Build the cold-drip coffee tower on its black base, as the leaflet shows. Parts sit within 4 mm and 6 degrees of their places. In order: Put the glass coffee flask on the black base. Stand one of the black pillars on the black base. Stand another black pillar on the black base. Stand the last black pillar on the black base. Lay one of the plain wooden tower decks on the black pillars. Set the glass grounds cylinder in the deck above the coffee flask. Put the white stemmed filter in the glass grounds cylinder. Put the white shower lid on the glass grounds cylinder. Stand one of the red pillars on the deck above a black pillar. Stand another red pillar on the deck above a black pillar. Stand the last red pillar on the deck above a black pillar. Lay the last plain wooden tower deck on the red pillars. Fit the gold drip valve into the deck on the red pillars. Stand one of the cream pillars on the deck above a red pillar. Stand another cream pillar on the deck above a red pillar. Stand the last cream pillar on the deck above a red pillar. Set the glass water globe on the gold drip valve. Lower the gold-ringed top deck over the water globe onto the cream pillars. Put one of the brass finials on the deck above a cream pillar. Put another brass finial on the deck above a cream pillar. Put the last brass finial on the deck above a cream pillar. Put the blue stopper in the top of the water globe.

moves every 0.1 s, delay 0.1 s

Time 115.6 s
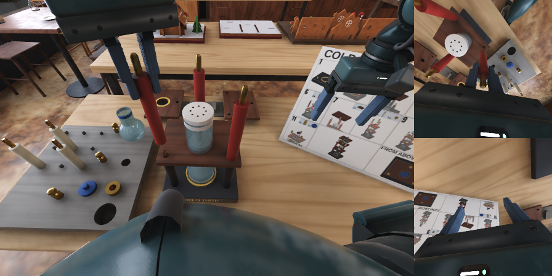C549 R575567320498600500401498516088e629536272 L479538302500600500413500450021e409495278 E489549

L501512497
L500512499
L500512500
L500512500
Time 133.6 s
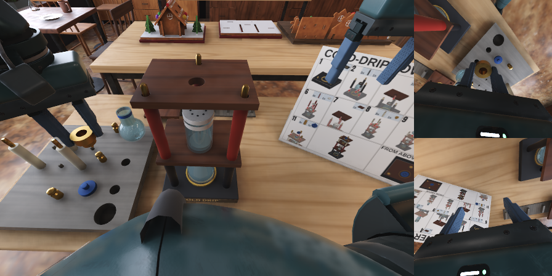C549 R572544322499600500400499503088e624524279 L448555298501600500413500450035e381517265 E489549

L528453509
L532455509e532464513
L535459510e536461510
L539463512e540467512
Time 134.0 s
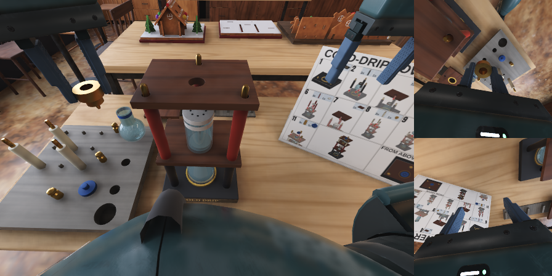C549 R572544322499600500400499503088e624524279 L461535302500600499414500450035e393504272 E489549

L544470513501500500500
L547476514
L550485514
L549494514
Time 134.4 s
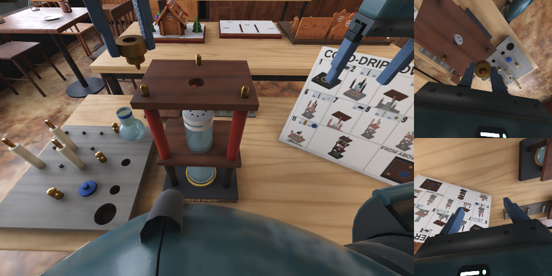C549 R572544322499600500400499503088e624524279 L480523307500600500414500450035e412493278 E489549

L540503512
L528508509e525499507
L513506504
hold
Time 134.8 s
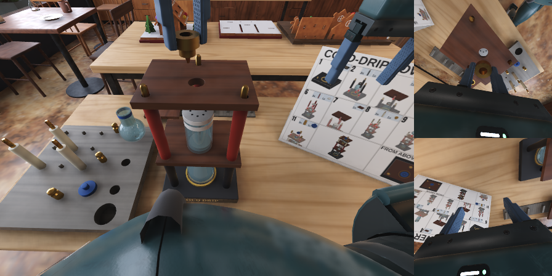C549 R572544322499600500400499503088e624524279 L495525312500600500413500450035e428491283 E489549

L499500500
hold
L500500500
hold
hold
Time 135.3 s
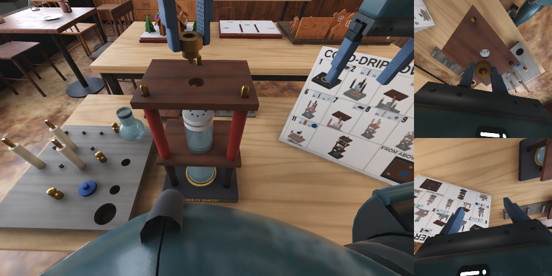C549 R572544322499600500400499503088e624524279 L495525312500600500414501450035e429491283 E489549

L502500496
L504501492
L505503491
L504506492
L503508496
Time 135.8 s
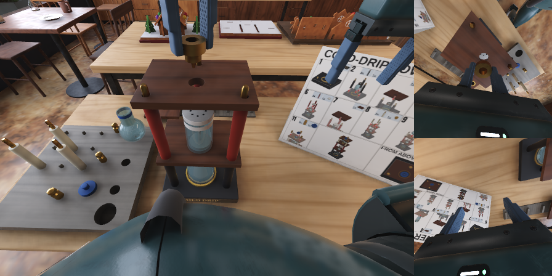C549 R572544322499600500400499503088e624524279 L497525309500600500413500450035e429491283 E489549

L501510499
L500511500
L500512500
L500512500
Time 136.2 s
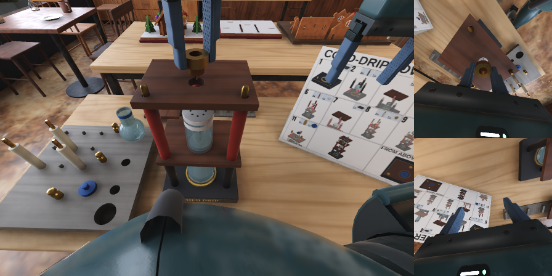C549 R572544322499600500400499503088e624524279 L497530308500600500413500450035e428492284 E489549

L499512500
L499511500
L500510500
L500506500
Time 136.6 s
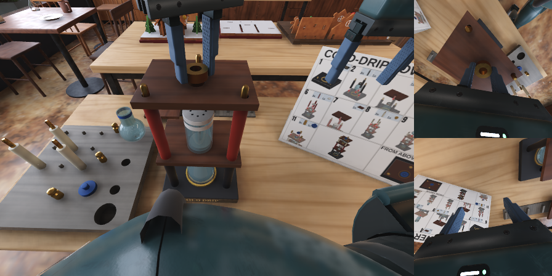C549 R572544322499600500400499503088e624524279 L497535308500600500414500450035e427494285 E489549

L500502500
hold
hold
L500501500500500500516
hold
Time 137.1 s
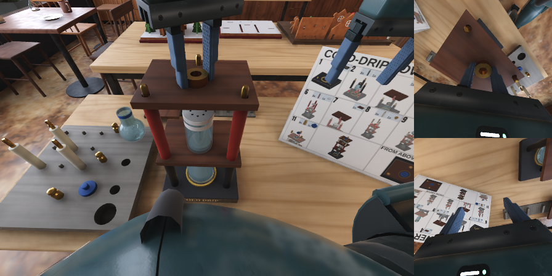C549 R572544322499600500400499503088e624524279 L497536308500600500414500450034e427495286 E489549

hold
hold
L500496500
L500487500
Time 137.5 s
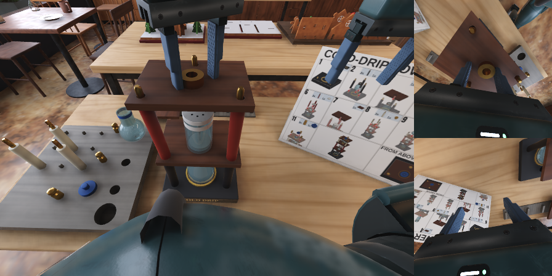C549 R572544322499600500400499503088e624524279 L497536308500600500414500450050e427495286 E489549

L496477501500500500492
L488472501e496489490
L474478502e483492489
L460491502e468501490
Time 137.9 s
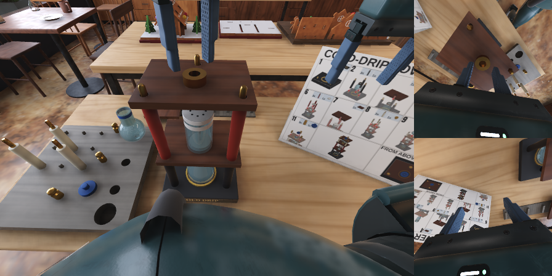C549 R572544322499600500400499503088e624524279 L495528308500600500414500450042e427492283 E489549

L451505503e459510490
L449514503
L450519502
L451523502
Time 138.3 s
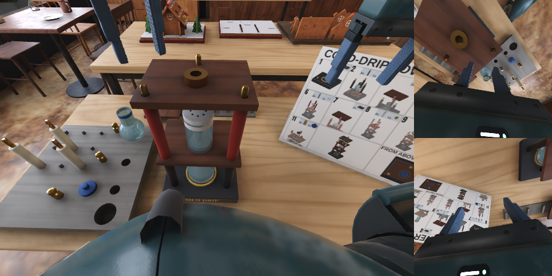C549 R572544322499600500400499503088e625524279 L476528310501600500414501450042e411495279 E489549

L452525503
L454526503
L455528502e467522481
L455529502e470521479
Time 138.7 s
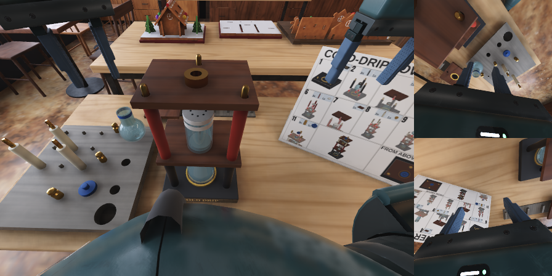C549 R572544322499600500400499503088e624524279 L455539311501600500414501450042e394505273 E489549

L455529503e472522478
L456531503e475523478
L457532502e478522478
L457532502
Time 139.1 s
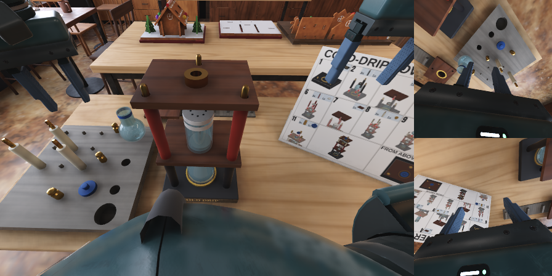C549 R572544322499600500400499503088e624524279 L436552312501600500414501450042e381514263 E489549

L458533502
L460534502
L466531502
L474525502
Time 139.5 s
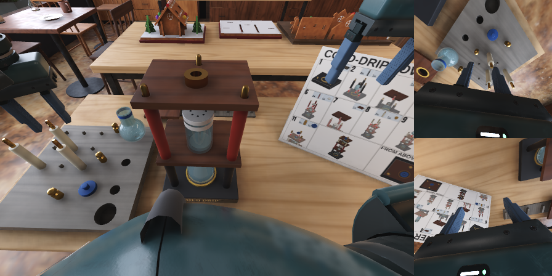C549 R572544322499600500400499503088e625524279 L418566313501600500414501450042e374524254 E489549

L484516501
L493507500
hold
hold
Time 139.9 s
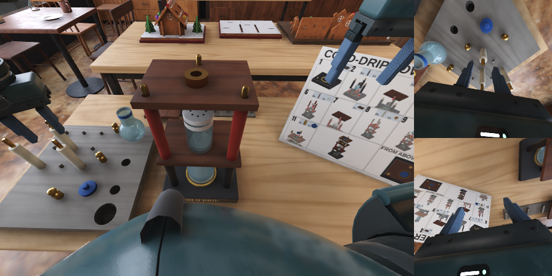C549 R572544322499600500400499503088e625524279 L410574313500600500414501449042e371528250 E489549

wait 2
L501510499500501500500
L502522499
L501531499
L500532500e499506499
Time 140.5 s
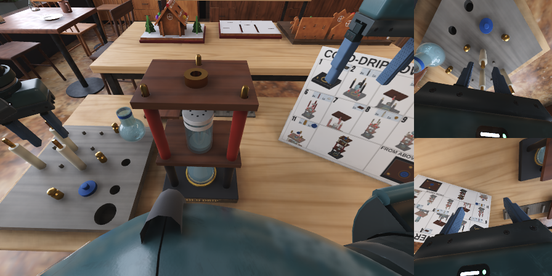C549 R572544322499600500400499503088e624524279 L411578313500600500413500450042e371530250 E489549

L500527500
L500519500
L500510499
L500503500
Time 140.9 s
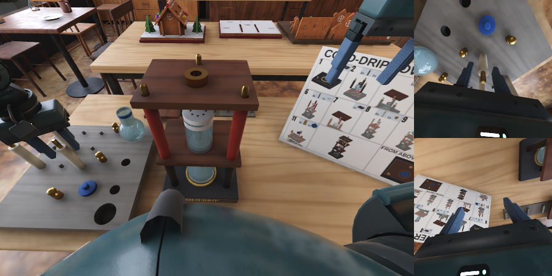C549 R572544322499600500400499503088e624524279 L411589313500600500413500450042e371532250 E489549

hold
L500500500500500500475
hold
hold
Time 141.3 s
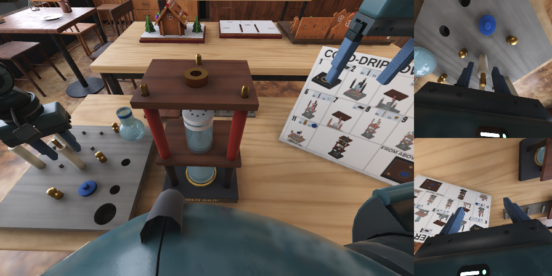C549 R572544322499600500400499503088e624524279 L411590313500600500413500450037e371532250 E489549

hold
hold
hold
L500499500500500500496
L500493500
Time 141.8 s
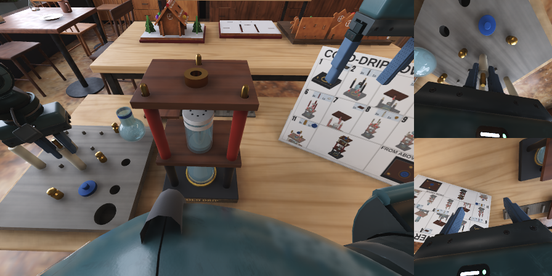C549 R572544322499600500400499503088e624524279 L411590313500600500413500450021e371532250 E489549

L500485500
L500477500
L500471501
L500473500
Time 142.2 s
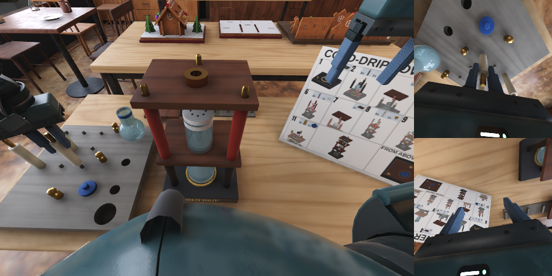C549 R572544322499600500400499503088e624524279 L411583313500600500413500450021e371531249 E489549

L500480500
L500490500
hold
hold
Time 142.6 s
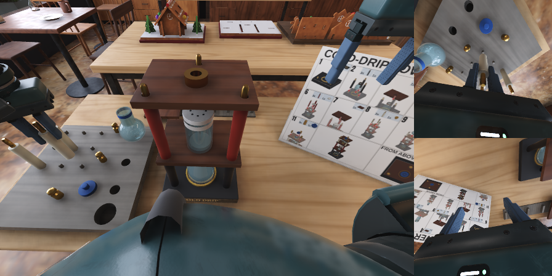C549 R572544322499600500400499503088e624524279 L411576313500600500413500450021e371529250 E489549

hold
B497499495
B490495481
B480491463
B472488448
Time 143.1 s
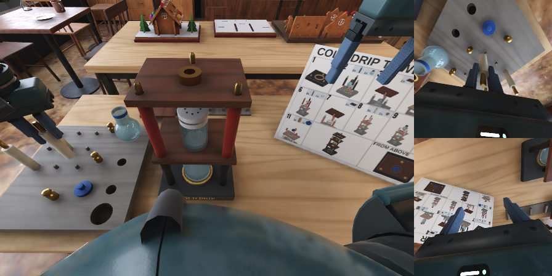C549 R573544322499600500400499503088e623524281 L411576313501600500413501450021e370529248 E489549

B468488443
B471489448
B479492462
B490496481
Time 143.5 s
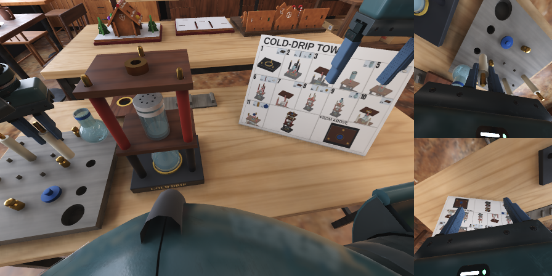C549 R572544322498600500400498503088e623524282 L411576313500600500413500450021e370529249 E489549

hold
hold
hold
hold
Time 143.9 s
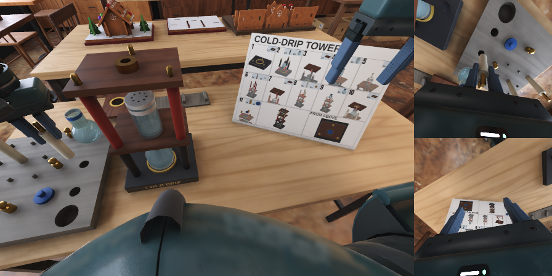C549 R572544322499600500400499503088e625524279 L411576313500600500413500450021e371529249 E489549

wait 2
R500497500e500497500 L500496500e500497500
R500490500e500490500 L500490500e500490500
R500482500e500482500 L500482500e500482500
R500475500e499477501 L500476500e500478500
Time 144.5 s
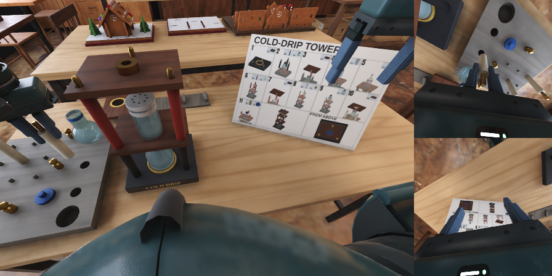C549 R572544322499600500400499503088e624524279 L411575313500600500413500450021e371528250 E489549

R500473500e499476501 L500473500e500477500
R500475500e499478501 L500475500e500478500
R500479500e500480500 L500479500e500479500
R500481500e500481500 L500481500e500480500
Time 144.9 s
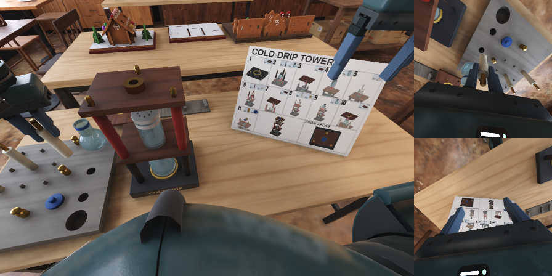C549 R572542322498600500400498503088e624523279 L411574313500600500413501450021e371528250 E489549

R500482500e500481500 L500481500e500481500
R500482500e500481500 L500482500e500481500
R500486500e501483499 L500486500e500482500
R500493500e502489498 L500493500e500488500
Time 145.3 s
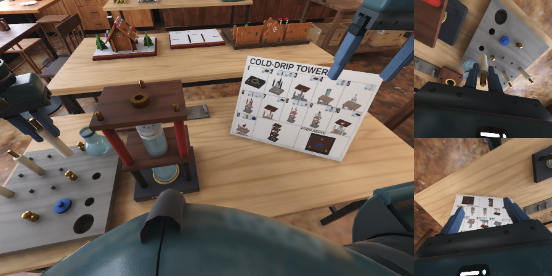C549 R572542322499600500400499503088e624523279 L411574313500600500413500450021e371528250 E489549

hold
R500500500
hold
hold
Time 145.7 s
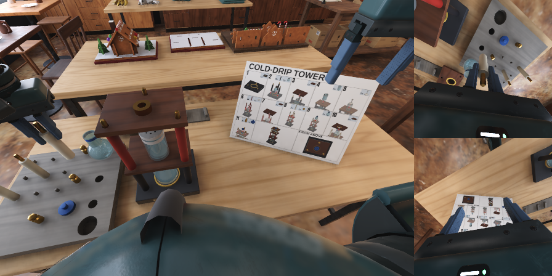C549 R572544322499600500400499503088e624524279 L411576313500600500413500450021e371529250 E489549

L502487500
L505474500
L513462501
L521456501
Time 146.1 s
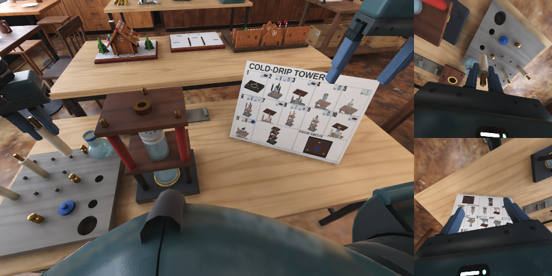C549 R572544322499600500400499503088e624524279 L412571313500600500413500450021e372527250 E489549

L529455501
L535457501e517474521
L540461502
L543464502
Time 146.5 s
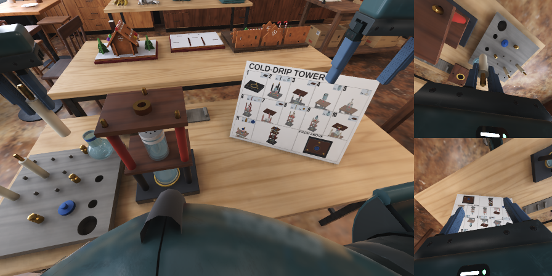C549 R572544322499600500400499503088e624524279 L423552313500600500413500450021e377518258 E489549

L545468502e526471521
L547472502e529467518
L549475502e532470518
L551479502
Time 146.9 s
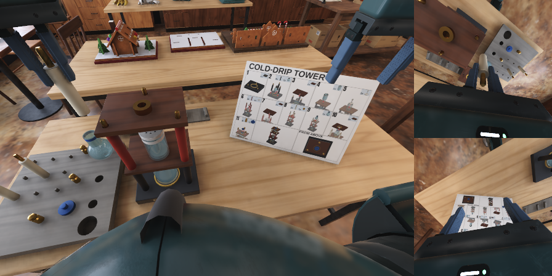C549 R572544322499600500400499503088e624524279 L442538314500600500413500450021e388506267 E489549

L553483502
L554488502
L554494502
L553500502e539488516
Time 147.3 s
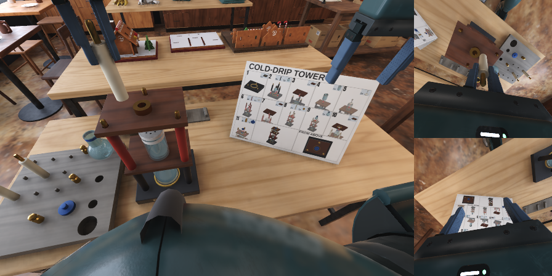C549 R572544322499600500400499503088e624524279 L465530315500600500413500450021e404497276 E489549

L543505502
L531506501
L515505501
L505502501
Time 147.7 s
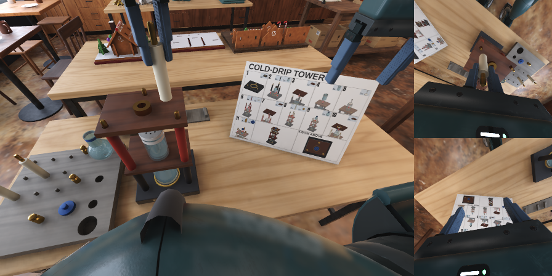C549 R572544322499600500400499503088e624524279 L483532315500600500413500450021e418494282 E489549

hold
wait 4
L499499500
hold
hold
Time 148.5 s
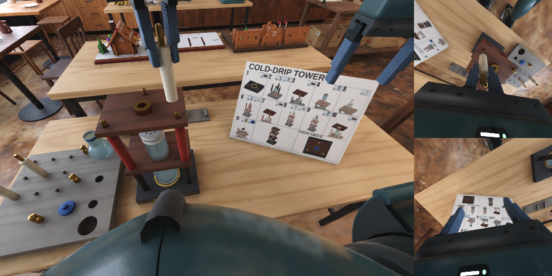C549 R572544322499600500400499503088e624524279 L485532315500600500413500450021e419494283 E489549

hold
L502504496
L505509492
L504512493
L502512497
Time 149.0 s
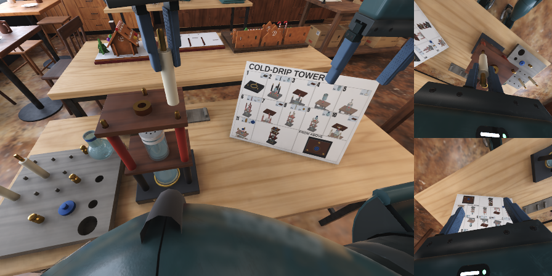C549 R572544322499600500400499503088e624524279 L486534314500600500413500450021e419494283 E489549

L500513500
L500513500
L500513500
L500512500
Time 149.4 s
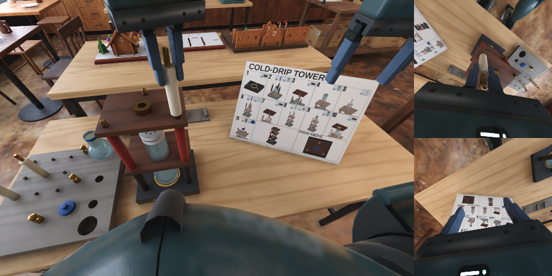C549 R572544322499600500400499503088e624524279 L486539313500600500413500450021e418496284 E489549

L500508500
hold
hold
E502500
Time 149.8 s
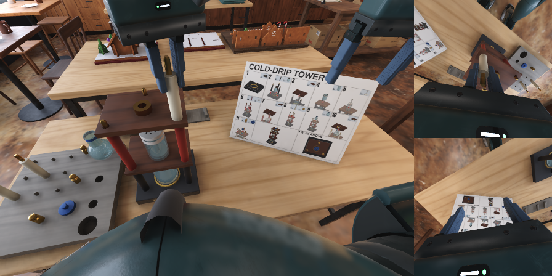C549 R572544322499600500400499503088e624524279 L486542313500600500413500450021e417498284 E489549

E518498
E548495
E581490
E607487
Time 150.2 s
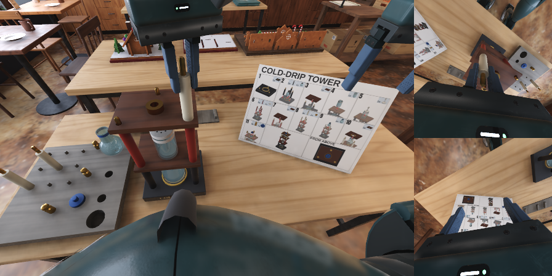C548 R582544313499600500401499514088e629524265 L495542314500600500408500460021e424498293 E495549

E614486
E603488
E573491
hold
